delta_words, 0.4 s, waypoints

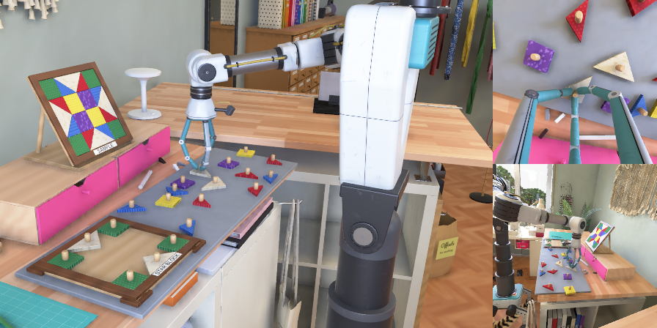R -111 541 1387, 0 100 0, -56 0 -83, 7, tips 0 -10 198, 9 5 199, -9 5 199. Base. Camera 572, 1 36 93, 100 -4 0

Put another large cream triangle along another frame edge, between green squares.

R up 4 open 1t500514494i481489491m520488491 B499500500
